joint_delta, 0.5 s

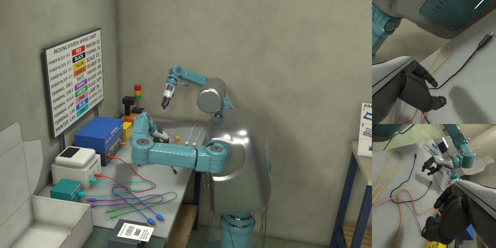R joints 140 75 -97 100 -50 83 116, 486 -327 198, 26 0 -97, -1 100 0, 12, tips 18 28 106, 17 66 108, 6 43 74. L joints 111 16 -87 94 125 -67 -78, 442 -61 71, 16 -23 -96, 82 57 0, 14, tips 16 -26 124, 15 -68 126, 6 -43 74. Torso joints 143. Base. Camera -11 1639 974, 17 -90 -40, -98 -20 4

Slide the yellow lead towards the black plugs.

R499500500500500499500500t500500500i500500500m500500500 L506233487301535398466501t500500500i499501500m500500500
